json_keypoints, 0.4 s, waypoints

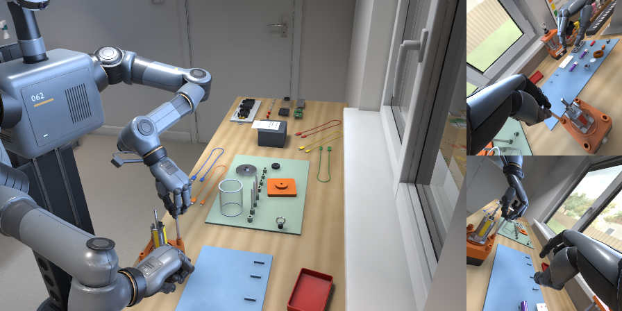R 694 -183 178, 4 49 -87, 8 86 50, 18, tips 17 23 123, 26 70 125, 6 44 75, -13 40 67. L 538 -15 174, 3 -3 -100, -100 0 -3, 0, tips 17 -39 124, 24 -54 125, 6 -52 124, -13 -41 59. Base. Camera 1133 -595 797, -50 71 -49, 83 56 -3
{"right": {"points": [689.1, -242.2, 281.8, 692.2, -199.2, 168.2, 695.4, -166.4, 187.0], "thumb": [17.1, 22.5, 123.4], "index": [25.6, 70.2, 124.8], "middle": [5.6, 43.7, 75.0], "ring": [-13.1, 40.1, 66.6]}, "left": {"points": [534.4, -11.4, 293.7, 528.2, -15.3, 173.5, 548.2, -15.2, 174.2], "thumb": [17.1, -38.9, 123.6], "index": [24.1, -54.3, 125.1], "middle": [5.6, -52.1, 124.4], "ring": [-13.4, -41.3, 59.1]}, "base": [0.0, 0.0, 0.000]}

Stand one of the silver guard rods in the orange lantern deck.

{"right": {"points": [689.1, -242.2, 281.8, 692.2, -199.2, 168.2, 695.4, -166.5, 187.0], "thumb": [17.1, 22.7, 123.4], "index": [25.6, 70.4, 124.8], "middle": [5.6, 43.7, 75.6], "ring": [-13.1, 40.1, 67.1]}, "left": {"points": [533.8, -11.6, 282.9, 527.5, -15.6, 162.7, 547.5, -15.5, 163.3], "thumb": [17.7, -43.2, 122.5], "index": [24.1, -51.4, 124.2], "middle": [5.6, -49.9, 123.1], "ring": [-13.3, -41.3, 59.9]}, "base": [0.0, 0.1, 0.000]}
